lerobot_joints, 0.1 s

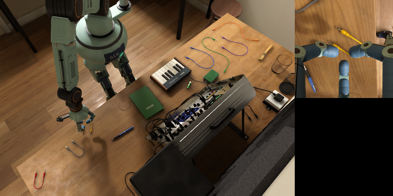R joints 49 44 107 19 18 156, 322 -391 55, 10 -9 -99, -73 67 -14, 20, tips 0 -18 133, 15 9 133, -16 9 133. Torso joints 292. Base. Camera 891 -425 1099, -39 31 -87, 66 75 -3
{"j1.pos": 48.7, "j2.pos": 43.8, "j3.pos": 106.6, "j4.pos": 19.5, "j5.pos": 18.4, "j6.pos": 156.0, "grip.pos": 14, "thumb_x.pos": 0.0, "thumb_y.pos": -18.3, "thumb_z.pos": 132.9, "index_x.pos": 15.5, "index_y.pos": 9.1, "index_z.pos": 132.6, "middle_x.pos": -15.5, "middle_y.pos": 9.0, "middle_z.pos": 132.6, "t1.pos": 291.7, "forward.pos": 0.0, "left.pos": 0.0, "turn_left.pos": 0.0}

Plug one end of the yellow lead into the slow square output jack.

{"j1.pos": 49.6, "j2.pos": 46.6, "j3.pos": 104.2, "j4.pos": 20.6, "j5.pos": 18.1, "j6.pos": 153.5, "grip.pos": 14, "thumb_x.pos": 0.0, "thumb_y.pos": -17.7, "thumb_z.pos": 132.1, "index_x.pos": 15.9, "index_y.pos": 9.3, "index_z.pos": 132.1, "middle_x.pos": -16.0, "middle_y.pos": 9.2, "middle_z.pos": 132.1, "t1.pos": 291.7, "forward.pos": 0.0, "left.pos": -0.1, "turn_left.pos": 0.0}
